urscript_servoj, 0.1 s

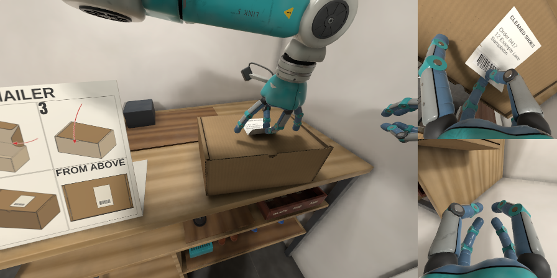R joints 24 37 -23 104 40 -47 49, 573 -205 997, 74 46 -49, 67 -41 62, 23, tips 0 -18 123, 18 0 123, 0 18 123, -18 0 124. L joints 78 16 -77 68 -108 86 100, 505 33 953, 10 12 -99, 84 52 15, 0, tips 0 6 122, 76 0 122, 0 -4 122, -75 0 122. Torso joints 543. Base. Head 24 36. Camera 156 36 1152, 74 33 -59, 41 -91 0
servoj([0.4138, 0.6384, -0.4069, 1.8093, 0.7042, -0.8124, 0.8637]) # right
rq_move(208) # right
set_thumb([0.000, -0.018, 0.123]) # right
set_index([0.018, 0.000, 0.123]) # right
set_middle([0.000, 0.018, 0.123]) # right
set_ring([-0.018, 0.000, 0.124]) # right
servoj([1.3692, 0.2711, -1.3408, 1.1895, -1.8782, 1.5076, 1.7480]) # left
rq_move(255) # left
set_thumb([0.000, 0.006, 0.122]) # left
set_index([0.076, 0.000, 0.122]) # left
set_middle([0.000, -0.004, 0.122]) # left
set_ring([-0.075, 0.000, 0.122]) # left
set_torso([0.543])
set_base([0.000, 0.000, 0.0000])
set_head([0.4178, 0.6276])

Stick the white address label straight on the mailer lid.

servoj([0.4143, 0.6377, -0.4071, 1.8092, 0.7031, -0.8131, 0.8643]) # right
set_thumb([0.000, -0.019, 0.123]) # right
servoj([1.3541, 0.2800, -1.3211, 1.1765, -1.8511, 1.4952, 1.7158]) # left
set_thumb([0.000, 0.000, 0.118]) # left
set_middle([0.000, 0.008, 0.114]) # left
set_base([0.000, 0.000, -0.0005])
